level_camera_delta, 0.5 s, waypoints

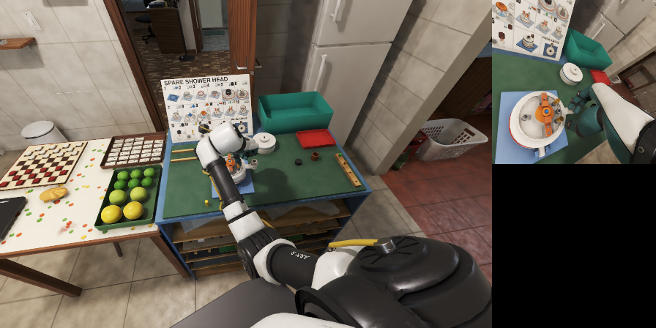R -15 554 538, -1 100 3, 51 -2 86, 17, tips 15 31 124, 24 63 125, 6 63 125, -10 40 63, -22 41 58. Base. Camera 701, 0 73 68, 100 0 0

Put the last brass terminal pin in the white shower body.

R684487534499500499501t500499500i500500500m500500500r500500502l501498502 B500500500
